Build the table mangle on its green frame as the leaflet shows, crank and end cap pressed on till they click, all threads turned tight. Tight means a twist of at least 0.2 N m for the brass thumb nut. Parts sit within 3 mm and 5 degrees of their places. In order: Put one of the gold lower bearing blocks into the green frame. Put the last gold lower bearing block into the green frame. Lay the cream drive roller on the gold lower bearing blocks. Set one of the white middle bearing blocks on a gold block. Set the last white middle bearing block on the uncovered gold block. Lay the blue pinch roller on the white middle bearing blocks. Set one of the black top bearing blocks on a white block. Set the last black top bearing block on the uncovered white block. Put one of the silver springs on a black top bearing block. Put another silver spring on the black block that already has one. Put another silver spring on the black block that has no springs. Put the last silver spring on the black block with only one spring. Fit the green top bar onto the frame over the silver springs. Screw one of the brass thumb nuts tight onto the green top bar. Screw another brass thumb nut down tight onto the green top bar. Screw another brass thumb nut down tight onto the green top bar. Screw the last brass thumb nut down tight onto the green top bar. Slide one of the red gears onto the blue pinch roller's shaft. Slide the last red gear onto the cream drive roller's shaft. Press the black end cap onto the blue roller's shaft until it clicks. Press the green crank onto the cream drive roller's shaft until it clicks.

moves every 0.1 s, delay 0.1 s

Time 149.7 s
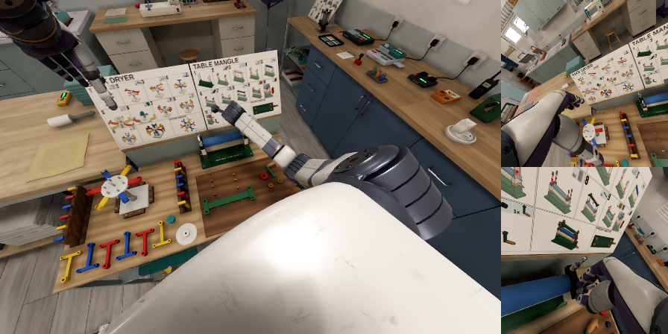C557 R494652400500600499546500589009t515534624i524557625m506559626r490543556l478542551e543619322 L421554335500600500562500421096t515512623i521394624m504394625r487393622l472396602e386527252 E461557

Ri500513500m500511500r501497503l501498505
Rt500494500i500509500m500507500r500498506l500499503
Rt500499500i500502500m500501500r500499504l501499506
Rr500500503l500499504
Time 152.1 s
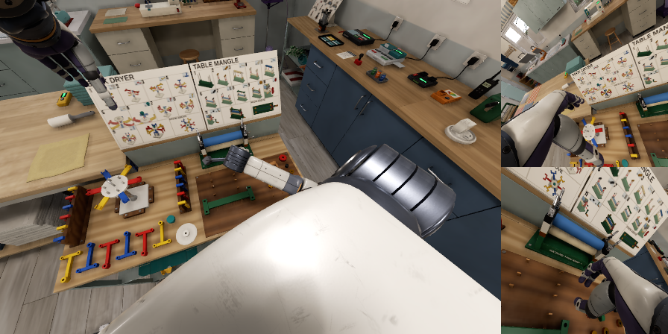C557 R484658352501600500494500600028t515525624i524568625m506568625r490540566l479539559e562627300 L421553335500600500562500421096t515512623i521394624m504394625r487393622l472396602e386527253 E461557

R486535463500489500500e506503484
R486535463500490500500e504503486
R486535464500490500500
R488530468499491500500
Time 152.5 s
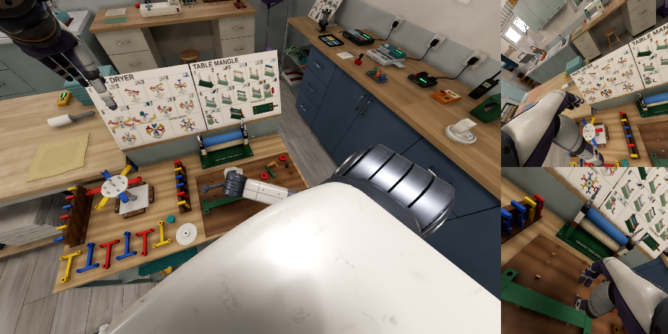C557 R478673336501600500479500598028t515525624i524568625m506568625r490540566l479539559e564628293 L421553335500600500562500421096t515512623i521394624m504394625r487393622l472396602e386527253 E461557

R490523475499493501500
R494514485500495501500
R498506494
hold
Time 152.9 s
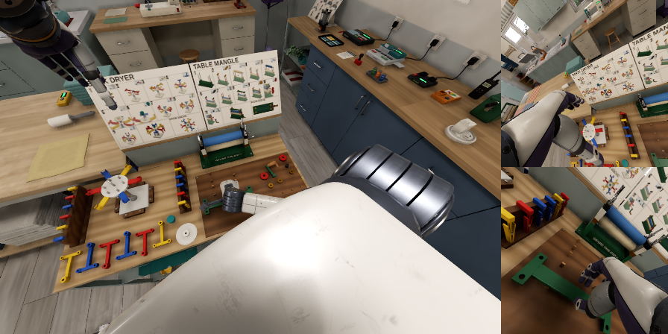C557 R474682327500600500470500595028t515525624i524568625m506568625r490540566l479539559e564630288 L421553336500600500562500421096t515512623i521394624m504394625r487393622l472396602e386527253 E461557

R500500500
hold
R500503500t500493500i500507500m500507500
R500509501
R499514501
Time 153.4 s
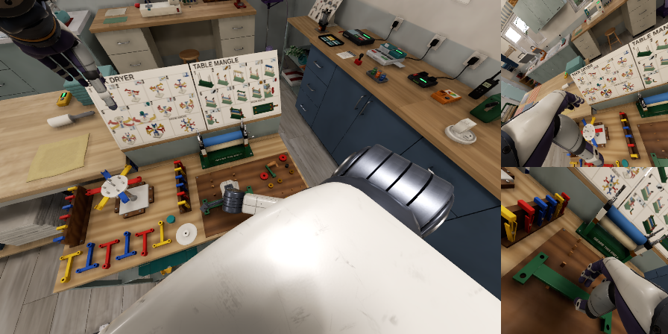C557 R474682327500600500470500595030t515525624i524569626m506569625r490540566l479539559e564630287 L421553335500600500562500421096t515512623i521394624m504394625r487393622l472396602e386527252 E461557

R499516501
R500515501
R501513501
R500509500
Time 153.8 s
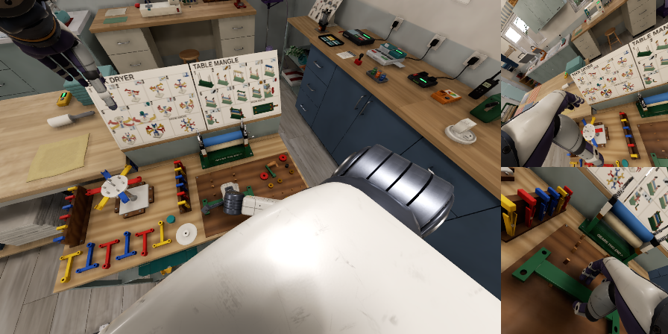C557 R474689327500600500470500595041t515519624i524575625m506575625r490540566l479539559e563630287 L421553335500600500562500421096t515512623i521394624m504394625r487393622l472396602e386527252 E461557

R500504500
hold
hold
R500500500t500506500i500495500m500495500
hold
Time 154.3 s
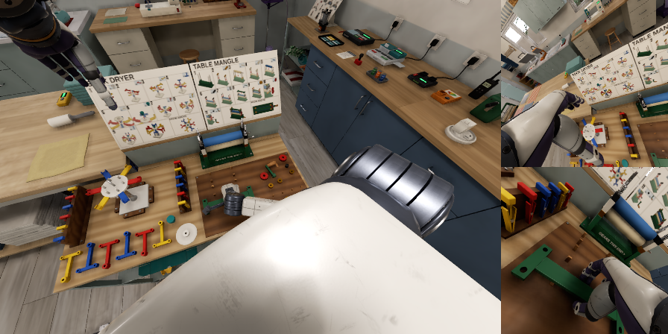C557 R474691327500600500470500595041t515519624i524575625m506575625r490540566l479539559e563630286 L421553335500600500562500421096t515512623i521394624m504394625r487393622l472396602e386527252 E461557

Ri500495500m500495500
Rt500505500i500494500m500495500
Rt500504500i500494500m500495500
Rt500500499i500499500m500499500
